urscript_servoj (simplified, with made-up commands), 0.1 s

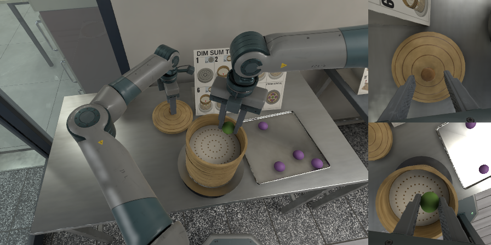R joints 126 0 -97 92 -55 84 -69, 470 125 280, 0 -1 -100, -40 -92 1, 35. L joints 98 41 -98 78 97 -88 -37, 706 317 96, 0 0 -100, -96 -27 0, 58. Torso joints 580. Base. Camera 122 256 802, 57 1 -82, 0 -100 -1
right: servoj([2.1915, 0.0049, -1.6963, 1.6031, -0.9548, 1.4605, -1.2111])
right: rq_move(185)
left: servoj([1.7175, 0.7098, -1.7123, 1.3681, 1.6870, -1.5429, -0.6502])
left: rq_move(139)
set_torso([0.580])
set_base([0.000, 0.000, 0.0000])

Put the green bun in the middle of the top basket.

right: servoj([2.1918, -0.0687, -1.6874, 1.5725, -0.9483, 1.4358, -1.1677])
right: rq_move(187)
left: servoj([1.7176, 0.7092, -1.7123, 1.3687, 1.6863, -1.5421, -0.6489])
set_base([0.000, 0.000, 0.0001])
